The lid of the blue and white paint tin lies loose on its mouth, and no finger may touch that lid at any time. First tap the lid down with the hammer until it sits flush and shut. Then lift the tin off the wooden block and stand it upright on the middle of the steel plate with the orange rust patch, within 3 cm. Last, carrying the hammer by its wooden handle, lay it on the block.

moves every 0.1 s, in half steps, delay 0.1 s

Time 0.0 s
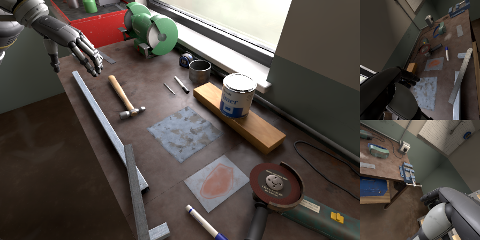C544 R448548156500600500598500481080t513490603i518589604m503590605r489590602l476588586e374543113 L439560356500600500402500519081t513510603i518411604m503410605r489410602l476412586e361571369

hold
R502510500e508514499 L502508500e510514499
R506528499500500502500e525540497 L506524499500500502500e529540493
R510548497502500504500e537566494 L508540497502500504500e540564488
R510556497502500504500e535574492 L508550499e538574484
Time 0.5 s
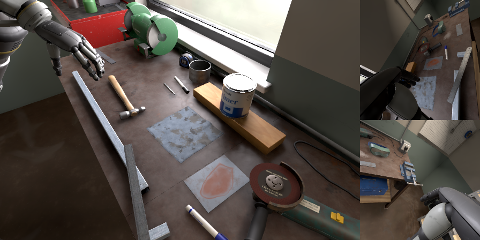C544 R449553156499600500598501481080t513490603i518589604m503590605r489590602l476588586e376547113 L439564356499600500402499519081t513510603i518411604m503410605r489410602l476412586e363575368

R500550500e527568493 L500550500e530574481
R492538503e521558492 L494542501e522566482
R492526501498500498500e527554493 L494530501498500498500e522556486
R494508499498500496500e529542495 L496514502498500498500e521540492
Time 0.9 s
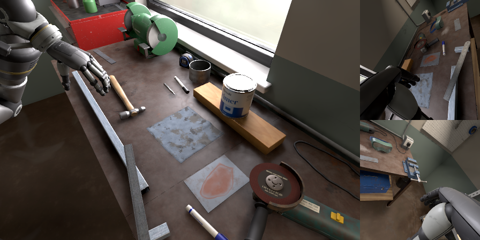C544 R449563156498600500598502481080t513490603i518589604m503590605r489590602l476588586e382562111 L439574356499600500402499519081t513510603i518411604m503410605r489410602l476412586e370591365

R494496501e518520500 L494502501e512518497
L494496501500500498500
hold
hold
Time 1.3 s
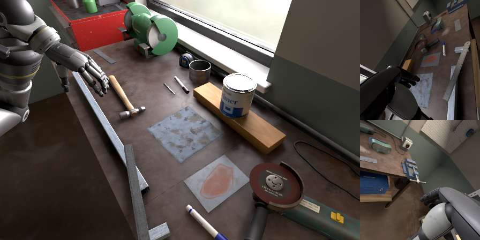C544 R448562156501600500598499481080t513490603i518589604m503590605r489590602l476588586e386568111 L438575356501600500402501519081t513510603i518411604m503410605r489410602l476412586e373596363

hold
hold
Li501500500r500509501l500502501
Lm501500500r500536496l502520506
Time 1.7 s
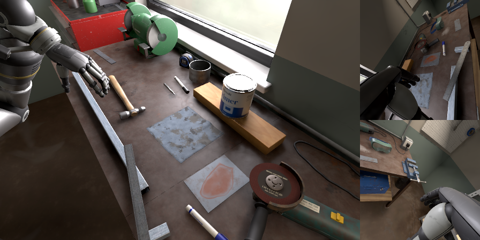C544 R448563156500600500598500481080t513490603i518589604m503590605r489590602l476588586e386568111 L438575356500600500402500519081t513510603i518411604m503410605r489410602l476412586e373596363

Li502500500m502500500r502554473l505545497
Lr502546457l506552474
Lr502522461l504535460
Lr501504479
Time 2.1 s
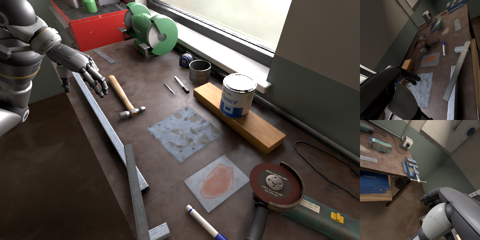C544 R448563156500600500598500481080t513490603i518589604m503590605r489590602l476588586e386568111 L439575356500600500402500519081t513510603i520411604m505411605r491466571l481464575e373596363

L500502500
Li500502501r500500496
L500508514500496500500t500497501i500506501m500504500l500500498e484498496
L500520536498488500500t500493501i500510501m500507500e457488491
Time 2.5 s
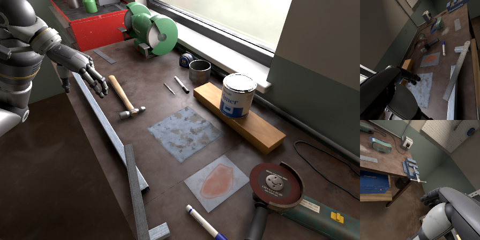C544 R448563156500600500598500481080t513490603i518589604m503590605r489590602l476588586e386568111 L439575357500600500402500519081t513511603i520412605m505411605r492467557l482468552e373596363

L500532558498480500500t500490501i500511500m500510500e433478485
L498540574498474500500t500489501i500511500m500511500e434472483
L499544584498470500500t500489500i500510500m500511500e452490483
L498548590498470500500t500489500i500505500m500511500e479504488
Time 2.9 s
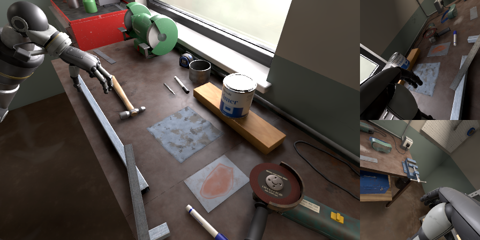C544 R448563156500600500598500481080t513490603i518589604m503590605r489590602l476588586e386568111 L438583370500600498400500502063t513500605i520426605m505422605r492467556l482468550e361592360

L502550591500470500500t500497500i500504500m500505500e493512491
L500548593500468500500t500496500m500504500e493510493
L496548592498468500500t500496500i500503500r500499499
L498550590498468500500t501481497i500509499m500509498r500500498l500499498
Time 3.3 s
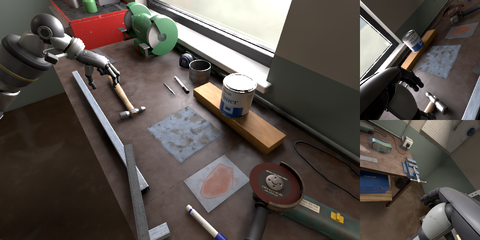C544 R448563156500600500598500481080t513490603i518589604m503590605r489590602l476588586e387568111 L438594391501600497402500479049t513493605i520431605m505430605r492467556l482468550e358593358

L500550589500470500500t500499500i500501500m500501500r500499500l501500500
L500550587500470500500t500502500i500498500
L501552581500474498500r500500501l500500501
L500554570500480498500
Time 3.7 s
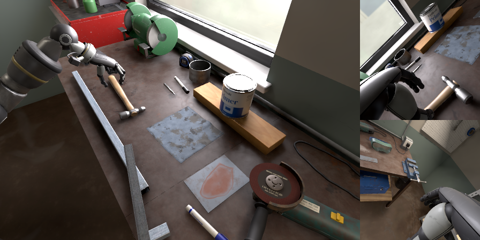C544 R448563156500600500598500481080t513490603i518589604m503590605r489590602l476588586e387568111 L438605410502600495410500457042t513488605i520433605m505432605r492466556l483467550e360594359

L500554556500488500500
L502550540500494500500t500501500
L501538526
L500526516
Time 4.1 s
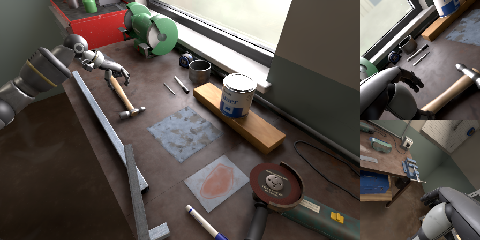C544 R448563156500600500598500481080t513490603i518589604m503590605r489590602l476588586e387568111 L438616421502600495413500450045t513490605i520432605m505432605r492466556l482467550e364596360

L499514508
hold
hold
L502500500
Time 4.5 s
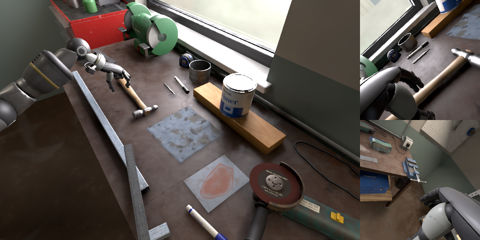C544 R448563156500600500598500481080t513490603i518589604m503590605r489590602l476588586e387568111 L438619423502600495413500450046t513490605i520432605m505432605r492466556l482467550e365597360

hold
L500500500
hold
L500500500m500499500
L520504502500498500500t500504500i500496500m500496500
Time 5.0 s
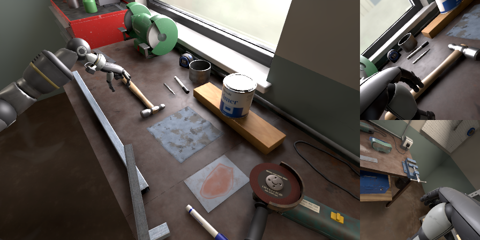C544 R448563156500600500598500481080t513490603i518589604m503590605r489590602l476588586e387568111 L438619423503600495413500450046t513490605i520432605m505432605r492466556l482467550e365597360

L546512503500494500500
L564518503500492500500t500503500i500497500
L572524502500492500500
L564528501500492500500
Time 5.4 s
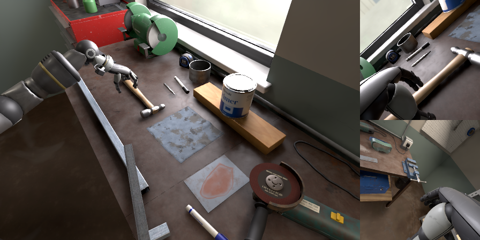C544 R448563156500600500598500481080t513490603i518589604m503590605r489590602l476588586e387568111 L446621423503600495415500447052t513493605i520428605m505428605r492466556l482467550e370596362

L548532501502494500500
L528532501
L512530501
L502524500
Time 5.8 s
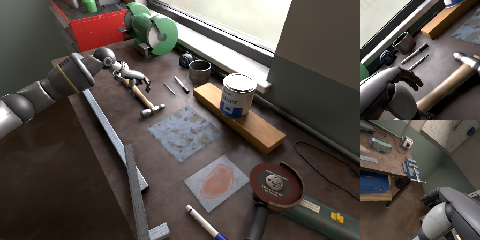C544 R448563156500600500598500481080t513490603i518589604m503590605r489590602l476588586e387568111 L457628424503600496417500444053t513493605i520428605m505428605r492466556l482467550e377597364

L498518500
hold
L500504500
hold
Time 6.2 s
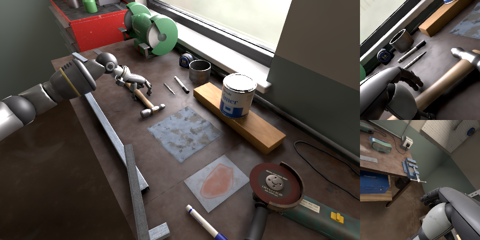C544 R448563156500600500598500481080t513490603i518589604m503590605r489590602l476588586e387568111 L457631424503600496417500444053t513493605i520428605m505428605r492466556l482467550e377598364

hold
Lt500499500i500501500m500501500
Lt500496500i500504500m500504500
Lt500495500i500505500m500505500
Lt500495500i500505500
Lt500496500i500505500m500505501
Lt500496500i500505500m500504501
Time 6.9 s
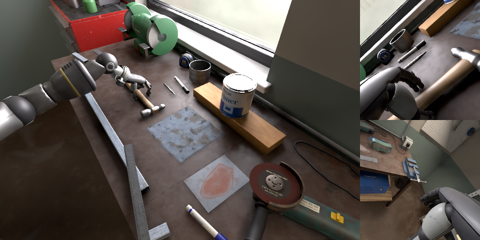C544 R448563156500600500598500481080t513490603i518589604m503590605r489590602l476588586e387568111 L458631424503600497417501444044t513489605i520433605m505431605r492466556l482467550e377598364

Lt500496500i500505500m500505500
Lt500496500i500505500m500505500
Lt500496500i500505500m500505500
Lt500496500i500505500m500505500
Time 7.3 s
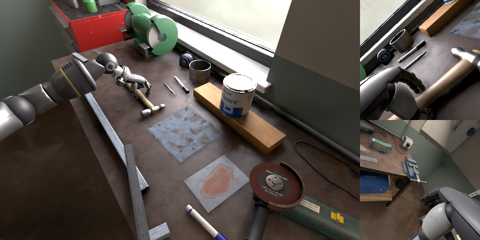C544 R448563156500600500598500481080t513490603i518589604m503590605r489590602l476588586e387568111 L458631424503600497417501444035t513485605i520439605m505436605r492466556l482467550e377598364

Lt500496500i500505500m500505500
Lt500495500i500505500m500505500
Li500505500m500504500
Lt500497500i500505500m500504500
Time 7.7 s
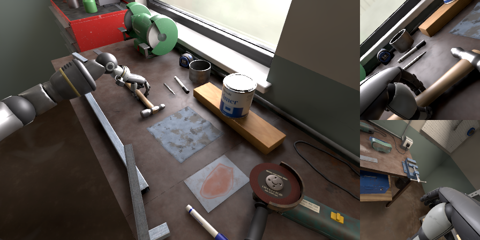C544 R448563156500600500598500481080t513490603i518589604m503590605r489590602l476588586e387568111 L457631424503600496417500444026t513482605i520445605m505441605r492466556l482467550e377598364

Lt500499499i500505500m500504500
Li500506500m500504501
Li500501499m500504500
Li500500499m500505500
Lt500499500m500505500
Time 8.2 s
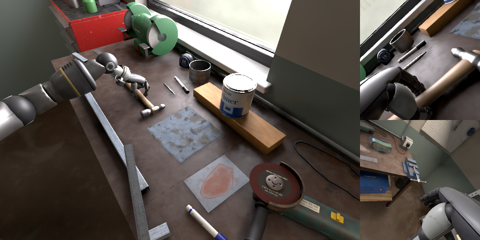C544 R448563156500600500598500481080t513490603i518589604m503590605r489590602l476588586e387568111 L458631424503600496417500444022t513483604i520450606m505446605r492466556l482467550e377598364

Lm500504500
Lt500490499i499504499m500502499r500500499
Lt502477494i498510497m499508496r500500498l501500498
Lt503466487i498515494m499513493r500500497
Lt503467486i498516493m499514492
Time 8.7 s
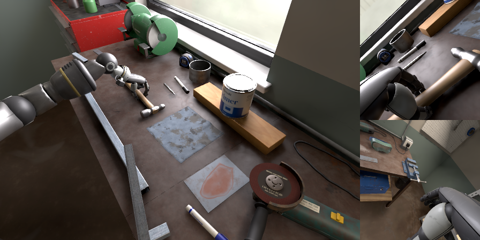C544 R448563156500600500598500481080t513490603i518589604m503590605r489590602l476588586e387568111 L458631424503600496417500444019t513481604i520450605m505449605r492466555l482467550e377598364

Lt502476489i497516493m500512494r500500498l501500498
Lt502478490m500508497r500500498
Lr500500498l500500498
Lt502476489i494512495m498506497l500500498
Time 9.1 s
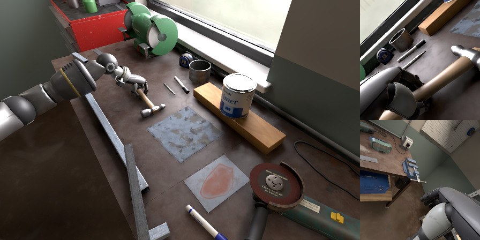C544 R448563156500600500598500481080t513490603i518589604m503590605r489590602l476588586e387568111 L457632424502600497417500444001t514471602i523456603m507458601r492466552l483467547e377598364

Lr500500498
R500500500 L500492500
L504470498498498498500r500499498l500500498
L510444497503498494500
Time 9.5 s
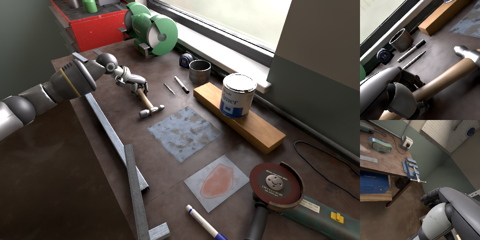C544 R448563156500600500598500481080t513490603i518589604m503590605r489590602l476588586e387568111 L457632424502600497417500444002t514472603i524456604m506459602r491465550l482467545e377598364

L517422494507496491500
L523416490511494487500t503474488i493513494r500500498l500499499
L536418486518494482500e498494502
L542422485523492478500e498498500
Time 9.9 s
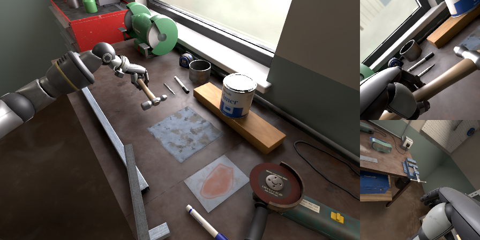C544 R448563156500600500598500481080t513490603i518589604m503590605r489590602l476588586e387568111 L461617423508600503419509441002t514472603i523456604m506459602r491463549l482467544e377596365

L546422483525490477500e502500500
L546422481525490477500e514504502
L548424481525490477500e516504502
L548424483525490475500e522504502
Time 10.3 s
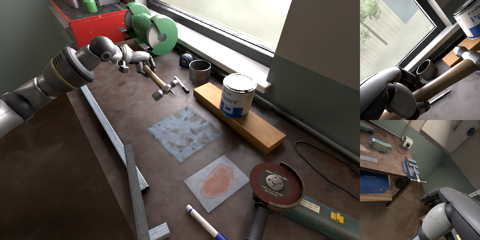C544 R448563156500600500598500481080t513490603i518589604m503590605r489590602l476588586e387568111 L471601420523594523427533440003t514473603i523456604m506459601r491463548l482466543e378596365

L544426483525490477500t504473487i493513493m499504497l500499499e526504503
L546426481525490477500e530498505
L548428481525492477500
L546432483525492477500
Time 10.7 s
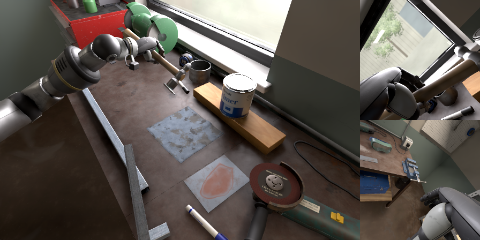C544 R448563156500600500598500481080t513490603i518589604m503590605r489590602l476588586e386568111 L482584417536582544439556444003t513473603i522457603m506459601r491463548l482465543e384596366

L546440483525490475500
L546452485525490475500
L546464485525490477500
L546476485525490477500
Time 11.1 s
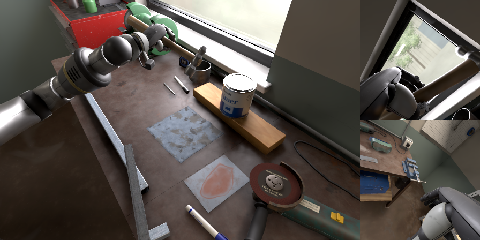C544 R448563156500600500598500481080t513490603i518589604m503590605r489590602l476588586e386568111 L493571414545564562454576454002t513473603i522458603m506459601r491463548l482465542e392595367

L546482483527490477500t506472488
L544484483527490475500e538496500
L544484485525490475500e542492501
L546486485525490477500t508473487i495509496e546488499
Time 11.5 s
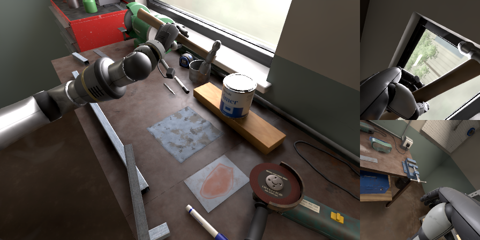C544 R448563156500600500598500481080t513490603i518589604m503590605r489590602l476588586e387568111 L504566412549542577472591468000t512472603i521459602m506459601r491463548l482465542e400596366

L548484485525490477500t506476488i496506497m499505497e550480500
L546486485525492475500t506479489
L546494485525492477500t506479490m498506497e561482493
L546500487523490476500t506476489i500509496m498509496e567502479
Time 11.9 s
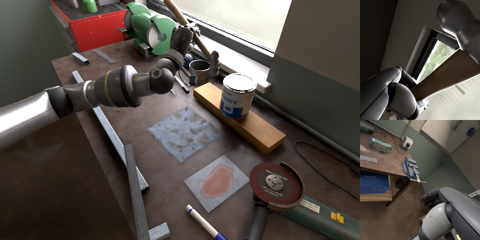C544 R448563156500600500598500481080t513490603i518589604m503590605r489590602l476588586e387568111 L514563409548517586490599486000t513468601i516461602m506459601r491463548l482465542e412591366

L542504488521492478500e570528466
L540508486516494482500i499510496m499512494
L532510487511496487500i496508497m499513493
L521506492507498493500r500500499
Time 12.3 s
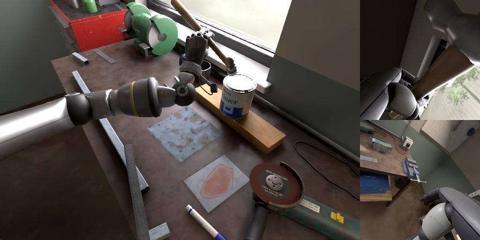C544 R448563156500600500598500481080t513490603i518589604m503590605r489590602l476588586e387568111 L523563407543495590505600503000t513467601i521462602m505458602r492463548l482465542e426595360

L508500497502500496500t506476489m498513493
L502498498t507476488i496508496
hold
Lt507475487i496510495m498513492
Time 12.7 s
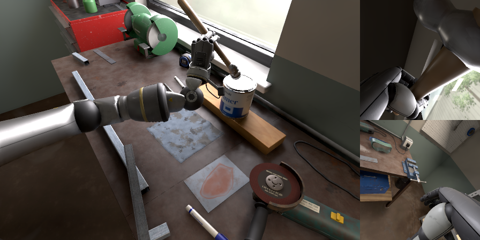C544 R448563156500600500598500481080t513490603i518589604m503590605r489590602l476588586e386568111 L526564405542490590508599508000t513467602i520463603m505459602r492463548l482465542e431597357

L500498500496500500500t507475488i497513493
L503498506490498503500
L507500513481496506500
L508502517477496510500i497511494m498513492
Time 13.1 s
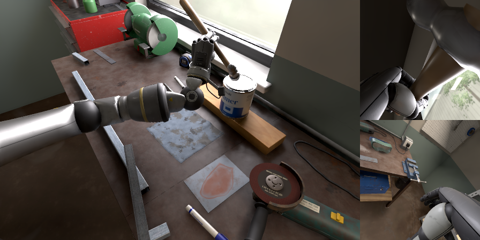C544 R448563156500600500598500481080t513490603i518589604m503590605r489590602l476588586e387568111 L527565406542493591507600505000t513467602i519463603m505460602r492463548l482465542e431597357

L512502519473496511500
L514504522468496513500
L514506522468496513500
L512510521468496515500
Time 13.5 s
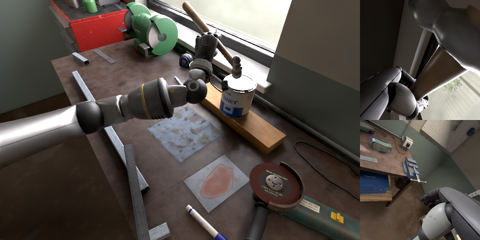C544 R448563156500600500598500481080t513490603i518589604m503590605r489590602l476588586e387568111 L529566411538513591499599486000t512467602i518462603m505460602r492463547l482465542e434597355

L512512521468494515500
L512514519468494513500
L512516517468496513500
L510516519468496513500
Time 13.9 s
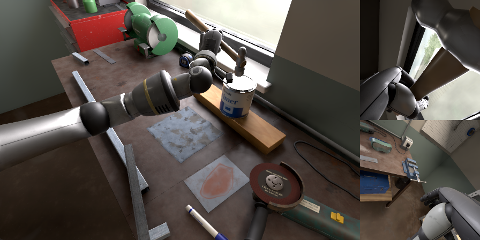C544 R448563156500600500598500481080t513490603i518589604m503590605r489590602l476588586e387568111 L532570415532537587489593464000t512468602i518462603m505460602r492463547l482465542e439596352

L508518517470496513500
L509516513472496513500i497512493
L507514511477496510500
L505508507483498506500
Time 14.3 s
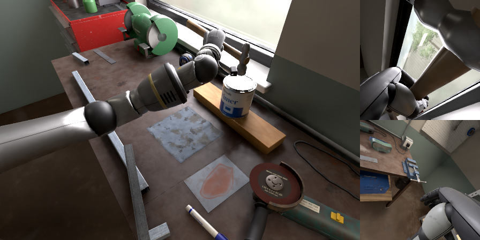C544 R448563156500600500598500481080t513490603i518589604m503590605r489590602l476588586e387568111 L534576419524558578481582445000t513468602i518462603m505460602r492463547l482465542e446593349

L502504504488500503500
hold
L500498500496500500500
hold
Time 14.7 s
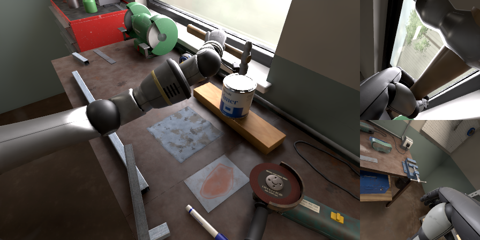C544 R448563156500600500598500481080t513490603i518589604m503590605r489590602l476588586e387568111 L534578420522565573479576439000t513468603i518463603m505460602r492463547l482465542e448591348

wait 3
L498496498
hold
L498496500
hold
